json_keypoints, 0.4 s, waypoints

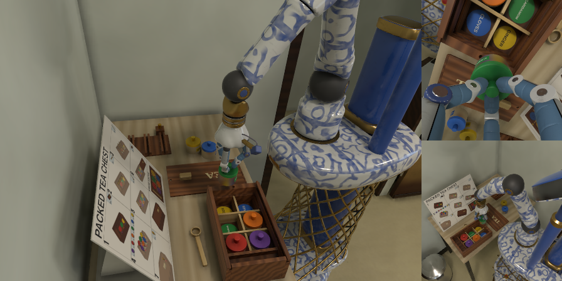R 398 49 169, -1 -1 -100, 97 -25 0, 9, tips 0 -13 146, 12 7 146, -9 5 145. Base. Camera 731 631 759, -34 -72 -60, -92 39 5
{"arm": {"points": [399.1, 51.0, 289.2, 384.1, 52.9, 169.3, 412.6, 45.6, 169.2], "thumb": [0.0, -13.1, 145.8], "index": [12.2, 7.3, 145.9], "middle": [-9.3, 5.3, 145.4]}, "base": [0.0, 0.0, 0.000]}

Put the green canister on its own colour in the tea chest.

{"arm": {"points": [434.8, 155.1, 277.0, 424.5, 156.8, 157.0, 444.0, 152.4, 156.9], "thumb": [0.0, 2.1, 137.4], "index": [-6.8, -6.7, 132.9], "middle": [8.1, -6.2, 132.9]}}
